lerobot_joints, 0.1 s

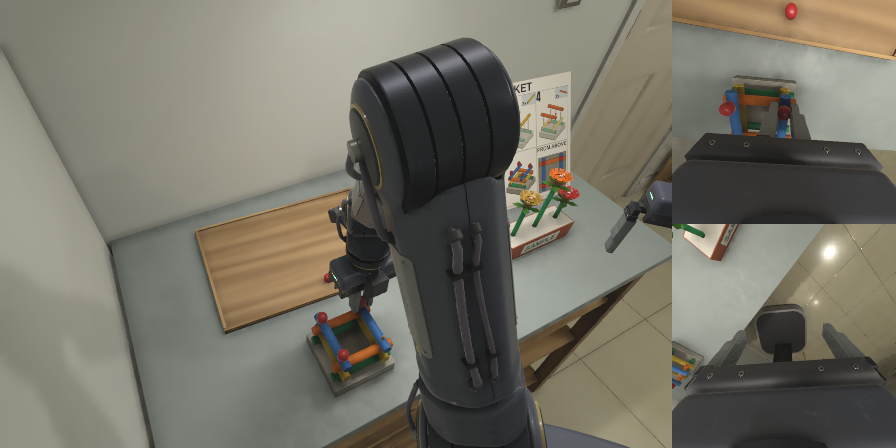R joints -39 30 -16 94 -11 66 30, 441 -58 1049, 0 0 -100, 0 -100 0, 110. L joints 7 11 -27 126 -21 34 27, 298 376 917, 0 0 -100, 69 -72 0, 17. Torso joints 538. Base. Camera -128 320 1557, 67 17 -72, 28 -96 4
{"right_j1.pos": -38.8, "right_j2.pos": 30.3, "right_j3.pos": -15.7, "right_j4.pos": 93.6, "right_j5.pos": -11.3, "right_j6.pos": 66.0, "right_j7.pos": 29.9, "right_grip.pos": 100, "left_j1.pos": 7.1, "left_j2.pos": 11.3, "left_j3.pos": -26.8, "left_j4.pos": 125.8, "left_j5.pos": -20.9, "left_j6.pos": 34.4, "left_j7.pos": 27.1, "left_grip.pos": 15, "t1.pos": 538.3, "forward.pos": 0.0, "left.pos": 0.0, "turn_left.pos": 0.0}

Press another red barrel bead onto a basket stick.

{"right_j1.pos": -38.7, "right_j2.pos": 30.3, "right_j3.pos": -15.7, "right_j4.pos": 93.6, "right_j5.pos": -11.3, "right_j6.pos": 66.0, "right_j7.pos": 30.0, "right_grip.pos": 100, "left_j1.pos": 7.3, "left_j2.pos": 11.6, "left_j3.pos": -26.7, "left_j4.pos": 125.7, "left_j5.pos": -20.7, "left_j6.pos": 34.4, "left_j7.pos": 26.9, "left_grip.pos": 28, "t1.pos": 538.5, "forward.pos": 0.0, "left.pos": 0.0, "turn_left.pos": 0.0}
